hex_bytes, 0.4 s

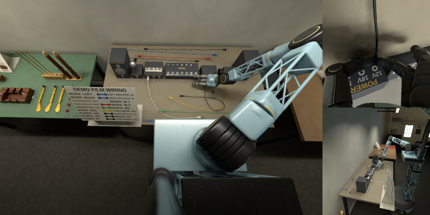R 366 1085 653, -32 86 41, -94 -35 2, 6, tips 0 -17 156, 30 93 176, 0 11 160, -30 93 176. Base. Head 0 69. Camera 1112, 0 93 36, 100 0 0

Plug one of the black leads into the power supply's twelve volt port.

74B7F784278C7F583CFFF8007FD8018007F981080081880B8007FC810800800800800800
